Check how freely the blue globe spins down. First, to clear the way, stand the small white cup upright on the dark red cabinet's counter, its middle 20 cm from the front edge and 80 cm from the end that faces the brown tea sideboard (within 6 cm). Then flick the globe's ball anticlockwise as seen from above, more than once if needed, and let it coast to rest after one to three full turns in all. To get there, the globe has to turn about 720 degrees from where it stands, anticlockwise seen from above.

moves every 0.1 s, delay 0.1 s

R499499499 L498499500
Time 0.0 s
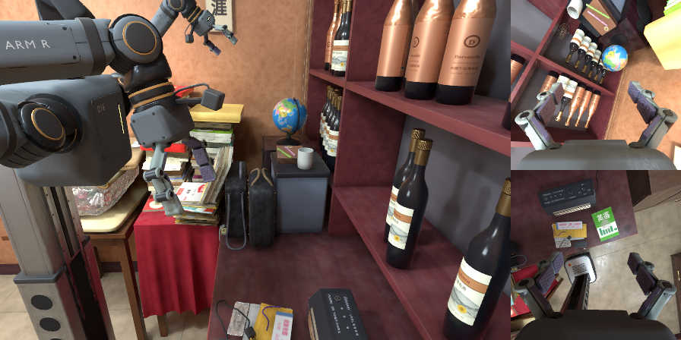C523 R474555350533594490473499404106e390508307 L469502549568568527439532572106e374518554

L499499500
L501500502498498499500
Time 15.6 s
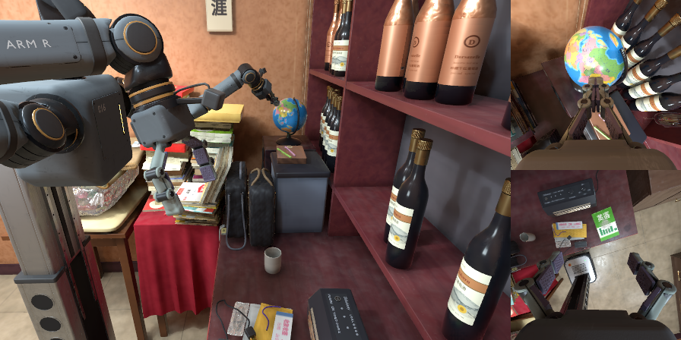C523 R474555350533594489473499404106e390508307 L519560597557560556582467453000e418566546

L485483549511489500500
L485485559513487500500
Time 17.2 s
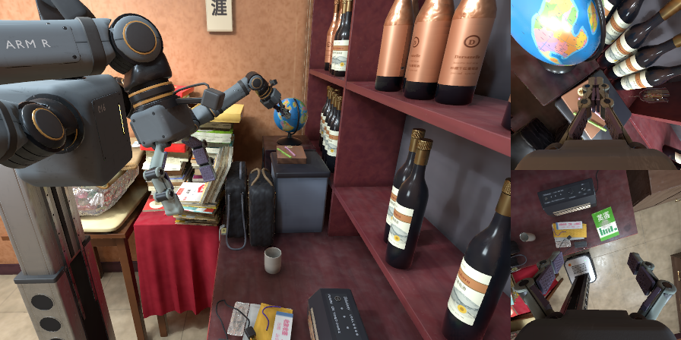C523 R473554350533594489473499404106e390508307 L531572581565568533572457446000e425570540

hold
hold
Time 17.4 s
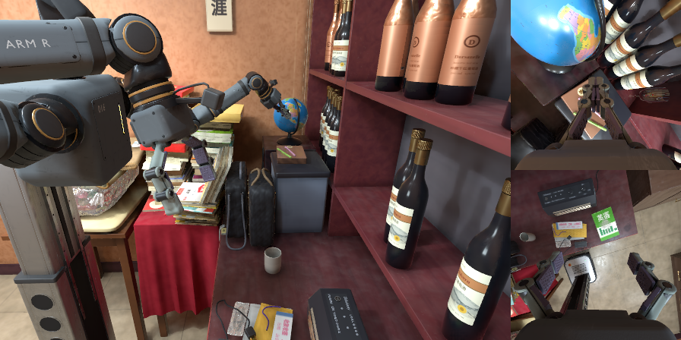C523 R474555350533594489473499404106e390508307 L532572581565568533572457446000e425570540

hold
L498499499
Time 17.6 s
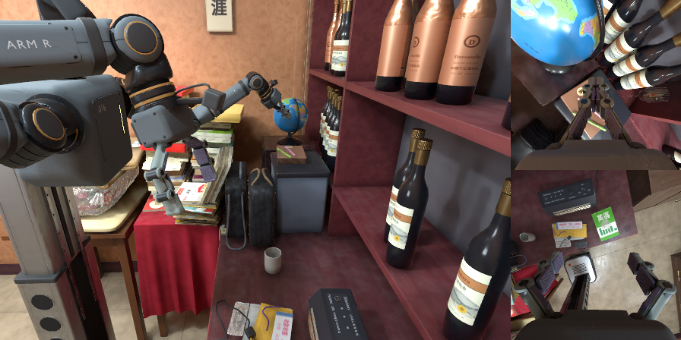C523 R474555350533594489473499404106e390508307 L532572581565568533572457446000e425570540

hold
hold
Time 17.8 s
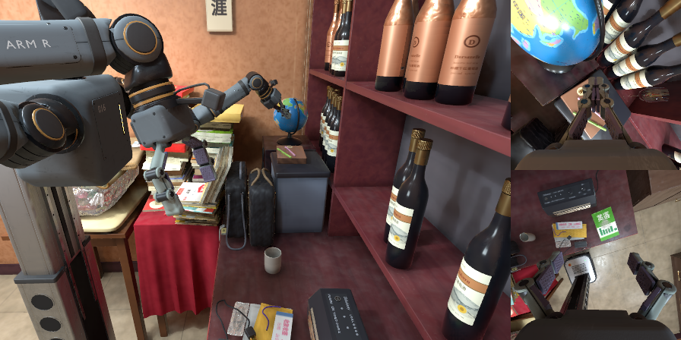C523 R474554350533594489473499404106e390508307 L532572581565568533572457446000e425570540

hold
hold
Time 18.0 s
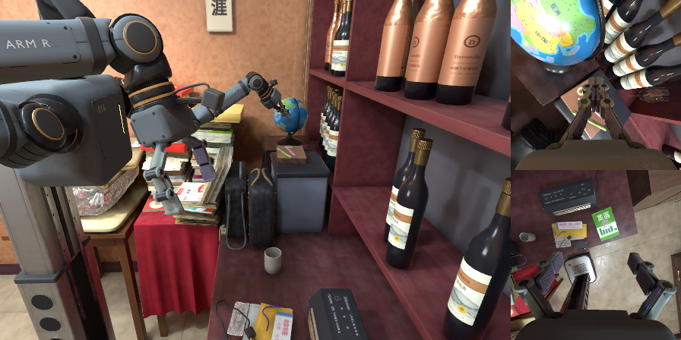C523 R474554350533594489473499404106e390508307 L532572581565568533572457446000e425571540

hold
hold
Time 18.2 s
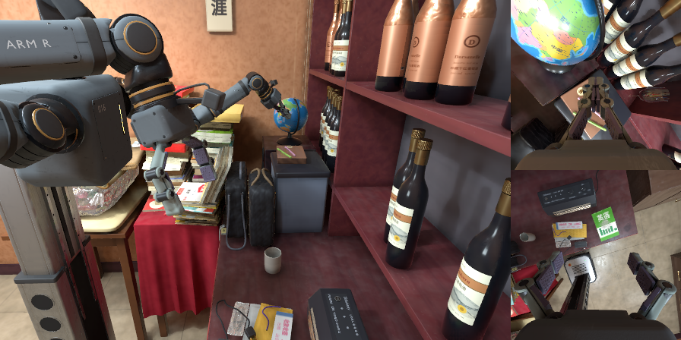C523 R474555350533594489473499404106e390508307 L532572581565568533572457446000e425571540

hold
hold
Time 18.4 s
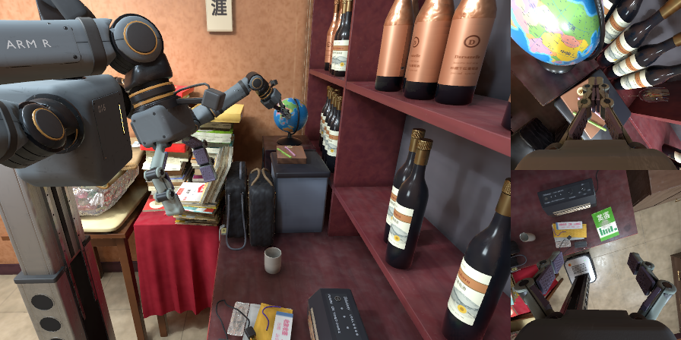C523 R474555350533594489473499404106e390508307 L532572581565568533572457446000e425571540

hold
hold
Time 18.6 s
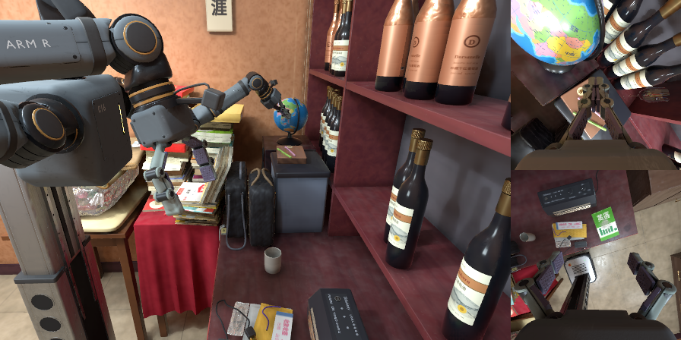C523 R474554350533594489473499404106e390508307 L532572581565568533572457446000e425571540

hold
L491489507503497500500
L481478519507493500500
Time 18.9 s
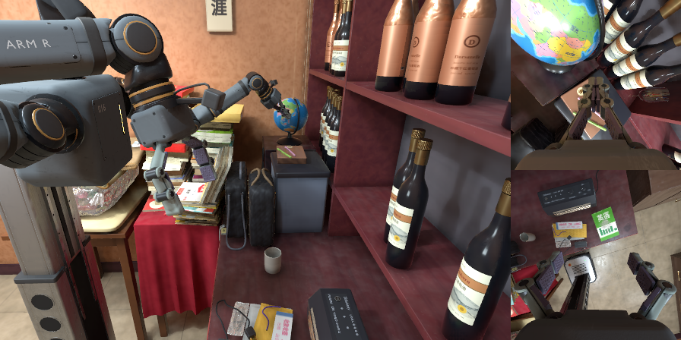C523 R474555350533594489473499404106e390508307 L532572581565568533572457446000e425570540

L472469533511489500500
L467465545514486500500
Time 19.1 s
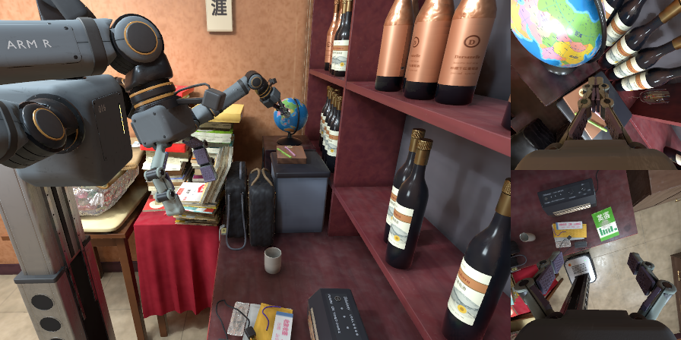C523 R474555350533594489473499404106e390508307 L529568584564567539575459447000e423569542

L467466555516484500500
L469469562517483500500
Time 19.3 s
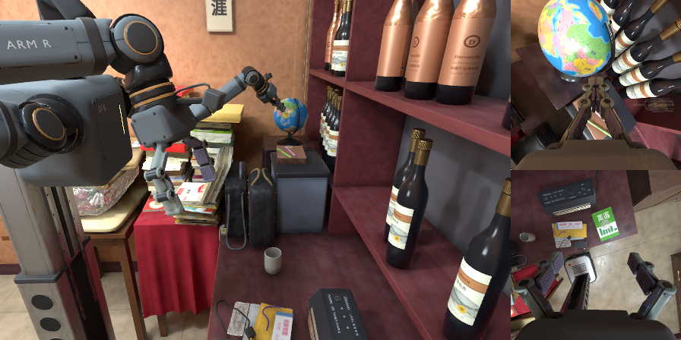C523 R474554350533594490473499404106e390508307 L523563592560563549579463450000e421567545

L478476565517484500500
L487485561515486500500
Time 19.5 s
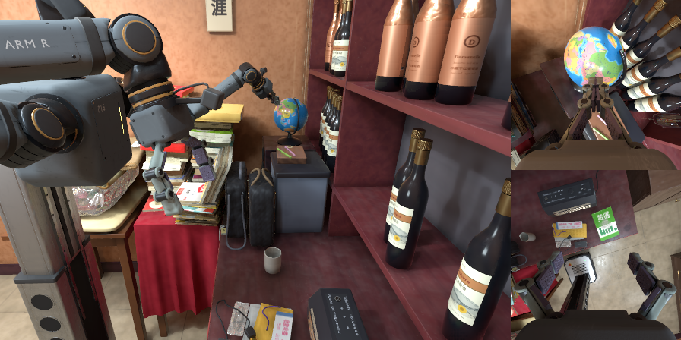C523 R473554350533594490473499404106e390508307 L518558603555558560583468455000e420565546

L487485554514487500500
L486486542512489500500
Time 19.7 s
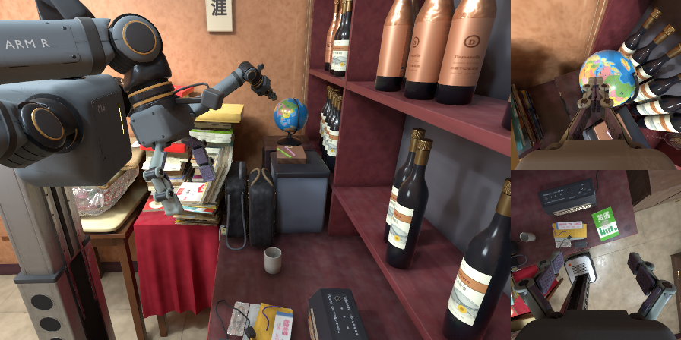C523 R474554350533594489473499404106e390508307 L516555613550553569587472459000e423563545

L486487527509492500500
L496497506503498500500
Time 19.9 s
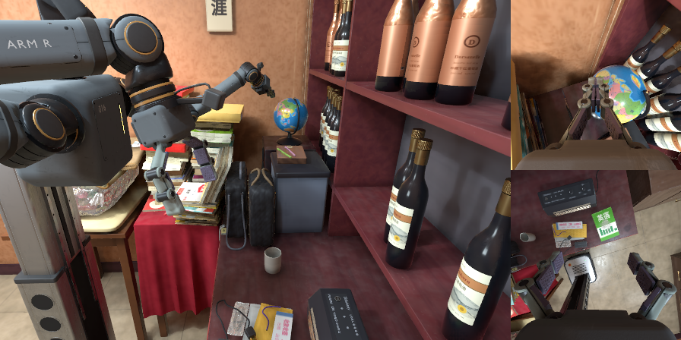C523 R474555350533594489473499404106e390508307 L514553620545548575589474463000e423563545

L519522469491509500500
L542545429479520500500
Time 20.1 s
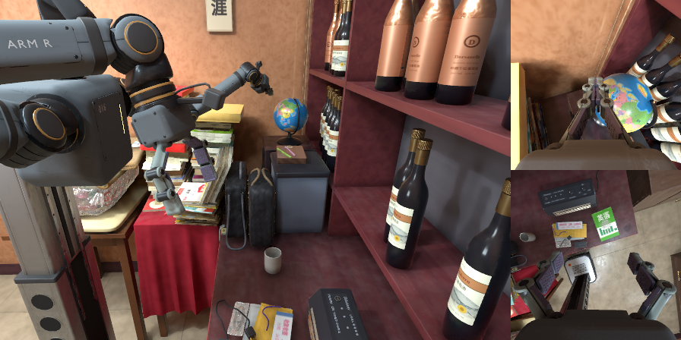C523 R473554350533594489473499404106e390508307 L514553621545547576589475463000e423563545

L554556396471528500500
L552548383469530499500
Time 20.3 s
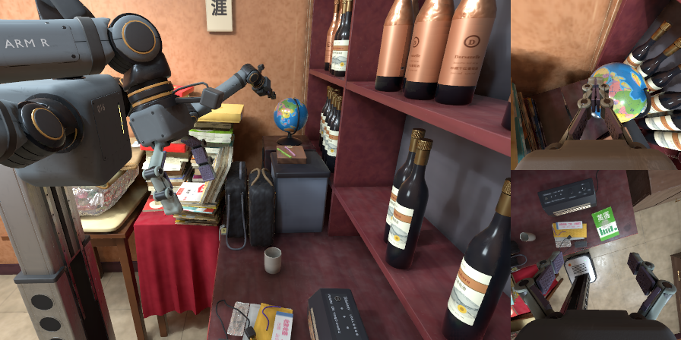C523 R473554350533594489473499404106e390508307 L521561609553556563585470456000e425566542

L534535399474525500500
L518520427481518500500
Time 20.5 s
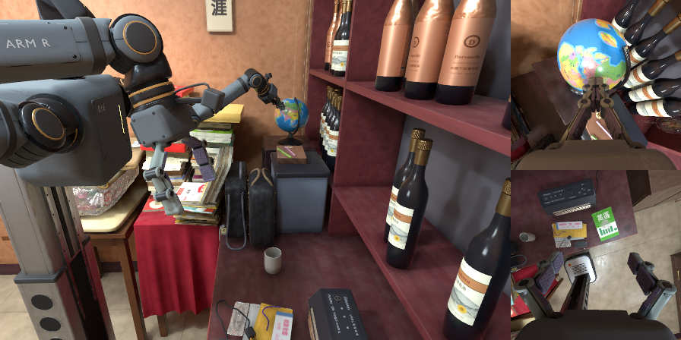C523 R474555350533594489473498404106e390508307 L530570590562565543576461449000e427570540

L507509458489511500500
L502502481
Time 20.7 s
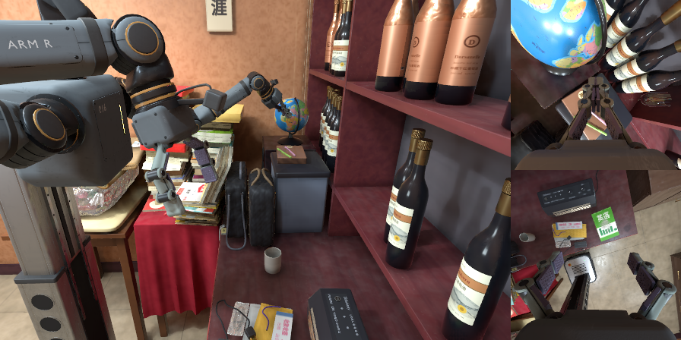C523 R474555350532594489473499404106e390508307 L533573579566569531572456446000e427571539

hold
hold
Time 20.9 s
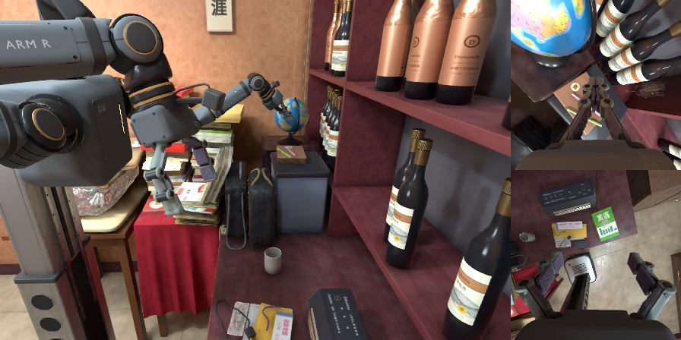C523 R473554350533594489473499404106e390508307 L534573576567569527570455445000e427571539

hold
hold
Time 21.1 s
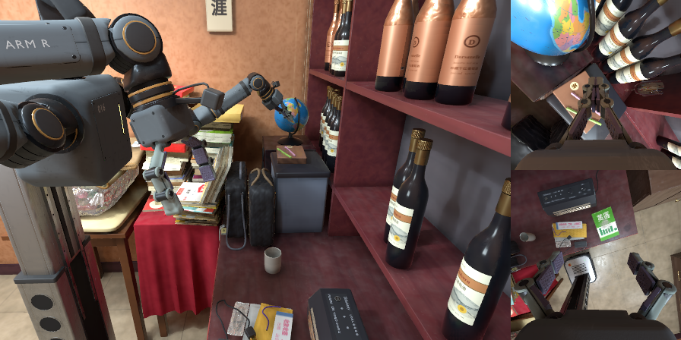C523 R474554350533594489473499404106e390508307 L534573576567570527570454445000e427571538

hold
hold
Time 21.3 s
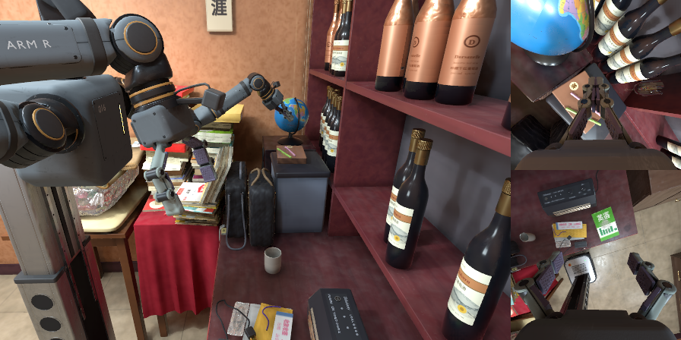C523 R474555350533594489473499404106e390508307 L534573576567570526570454445000e427571538

L497498501
hold
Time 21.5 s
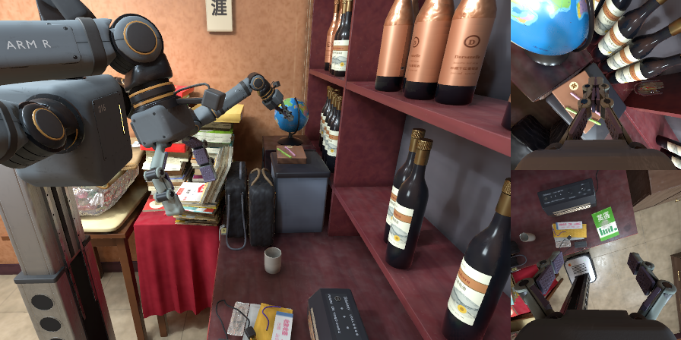C523 R474554350533594489473499404106e390508307 L534573576567570526570454445000e427571539

hold
L498499500
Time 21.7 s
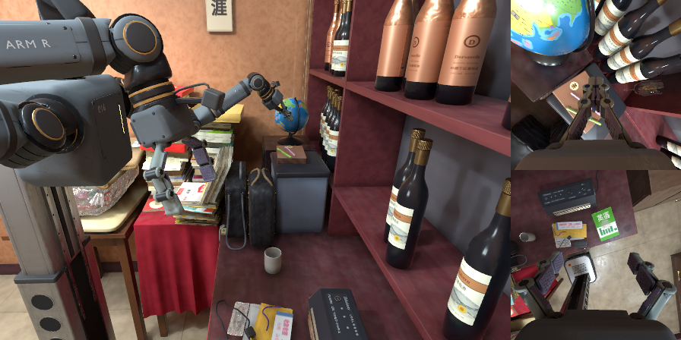C523 R474554350533594489473499404106e390508307 L534573576567570526570454445000e427571539

hold
hold
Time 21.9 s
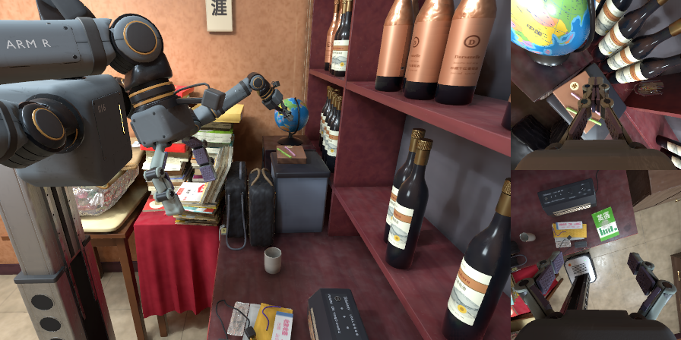C523 R474555350533594489473499404106e390508307 L534573576567570526570454445000e427571539

hold
hold
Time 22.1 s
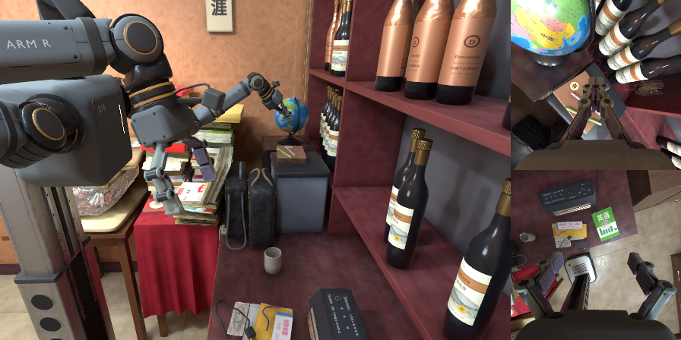C523 R474555350533594489473499404106e390508307 L534573576567570526570454445000e427571539

hold
hold
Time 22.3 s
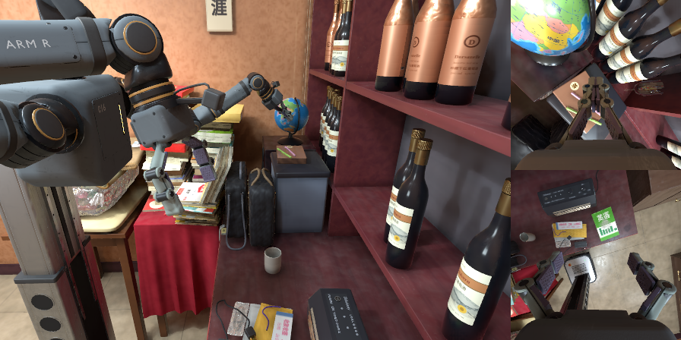C523 R474555350533594489473499404106e390508307 L534573576567570526570454445000e427571539

L488491494500500501540
L477484489501500503540
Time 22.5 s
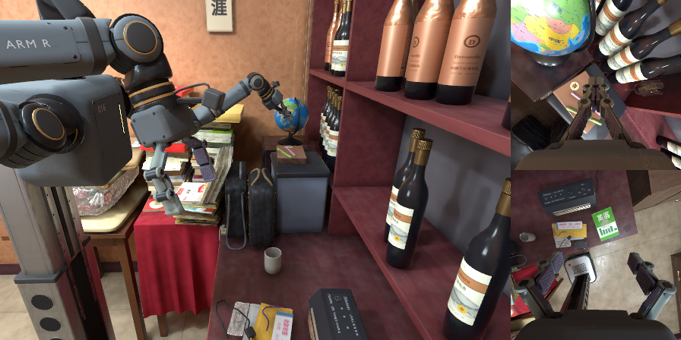C523 R474555350533594489473499404106e390508307 L533573576567570526570454445000e426571539

L464480481502501508540
L458482476504501512540
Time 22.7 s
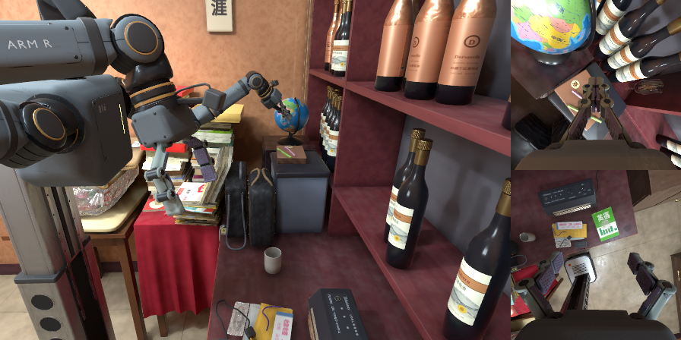C523 R474555350533594489473499404106e390508307 L530571574565571527571456445000e423570542

L459488475504502514540
L464494476504502514540
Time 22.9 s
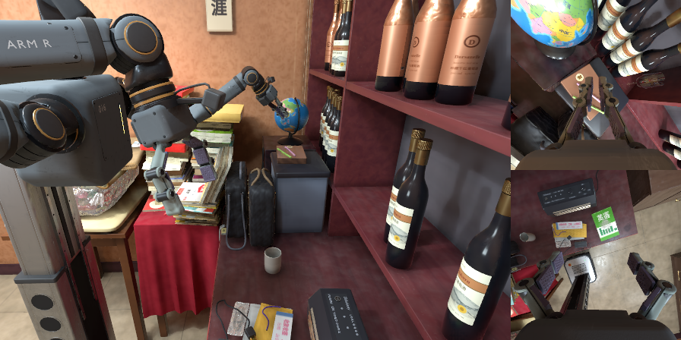C523 R473554350533594489473499404106e390508307 L523568570561574528573462443023e420570543

L472499480503501513540
L478500484503501511540
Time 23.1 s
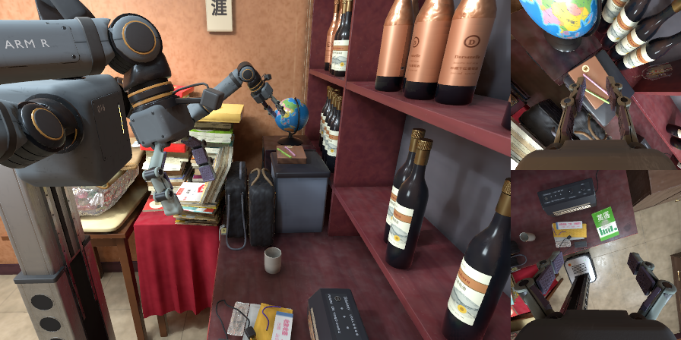C523 R473554350533594489473499404106e390508307 L517567566555578530575469441051e420570544

L486501490501501508540
L492500495501500505534
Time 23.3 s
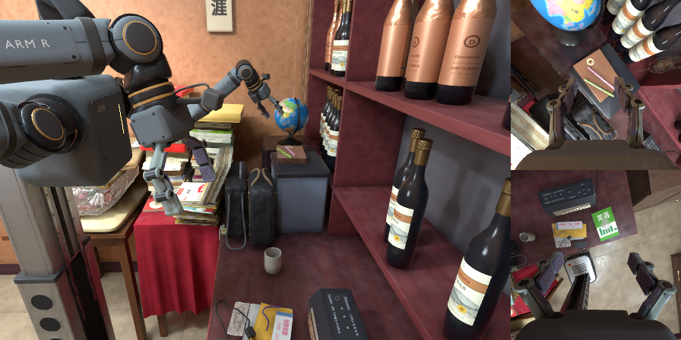C523 R474555350533594489473499404106e390508307 L514567564551580531576475441079e420570543

L496499498500500502500
hold
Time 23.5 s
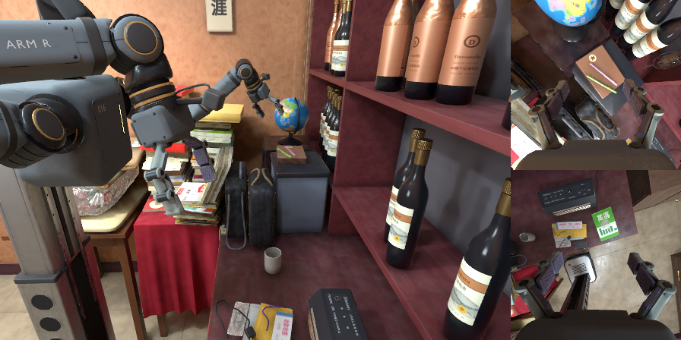C523 R474555350533594489473499404106e390508307 L513567563549582531577477441104e421570543

hold
L498499500
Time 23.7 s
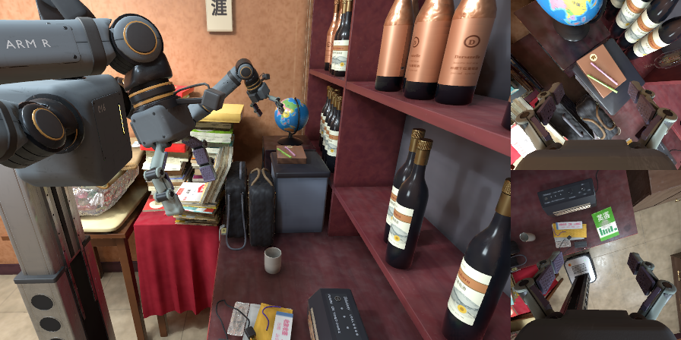C523 R474555350533594489473499404106e390508307 L513567563548582531577477441106e421570543

hold
hold
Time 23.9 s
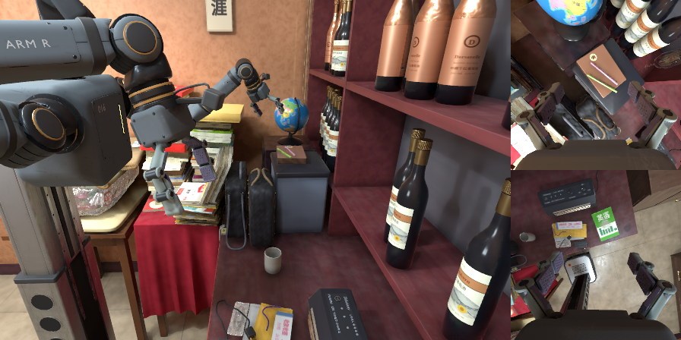C523 R474555350533594489473499404106e390508307 L513567563548582531577477441106e421570543

hold
hold
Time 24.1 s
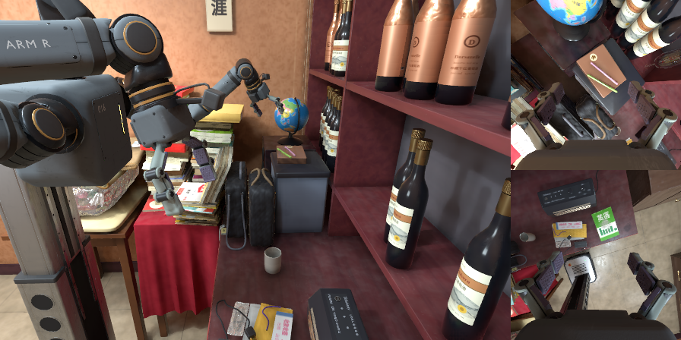C523 R474555350533594489473499404106e390508307 L513567563548582531577477441106e421570543

hold
hold
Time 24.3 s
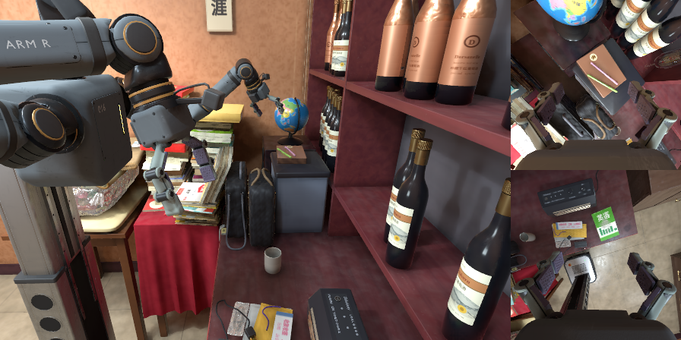C523 R474555350533594489473499404106e390508307 L513567563548582531577477441106e421570543

done
